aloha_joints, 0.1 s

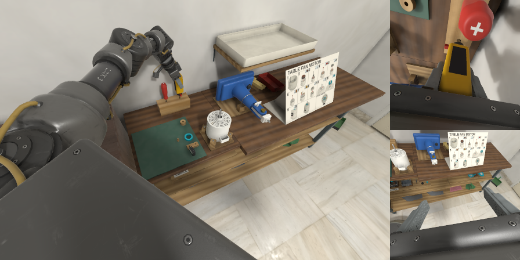R joints 7 83 28 139 -66 2 -92, 450 -378 440, 72 42 -56, 66 -66 35, 110. L joints 89 35 -127 30 -45 41 71, 703 522 171, 29 -19 -94, 55 83 0, 42. Torso joints 824. Base. Head 33 52. Camera 114 41 713, 52 34 -79, 54 -84 0
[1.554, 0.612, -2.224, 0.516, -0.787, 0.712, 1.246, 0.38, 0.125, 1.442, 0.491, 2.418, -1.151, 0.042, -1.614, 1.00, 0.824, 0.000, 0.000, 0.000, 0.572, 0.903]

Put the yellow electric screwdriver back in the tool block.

[1.552, 0.611, -2.224, 0.515, -0.787, 0.714, 1.247, 0.58, 0.125, 1.444, 0.488, 2.417, -1.149, 0.041, -1.614, 1.00, 0.824, 0.000, 0.000, 0.000, 0.571, 0.903]
